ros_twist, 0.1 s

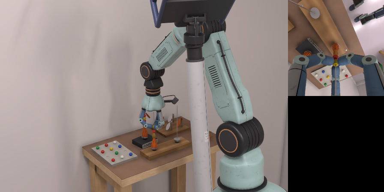R 417 34 122, -1 0 -100, -49 87 0, 10, tips 0 -14 132, 11 6 132, -11 6 132. Base. Camera -991 1041 937, 77 -53 -36, -57 -82 -2

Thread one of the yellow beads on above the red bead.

twist: {linear: {x: -0.002, y: 0.000, z: -0.019}, angular: {x: 0.00, y: 0.00, z: 0.00}}
gripper: {position: 0.000}
thumb: {thumb_x: 0.000, thumb_y: 0.000, thumb_z: 0.000}
index: {index_x: 0.000, index_y: 0.000, index_z: 0.000}
middle: {middle_x: 0.000, middle_y: 0.000, middle_z: 0.000}
cmd_vel: {linear: {x: 0.000, y: 0.000}, angular: {z: 0.00}}
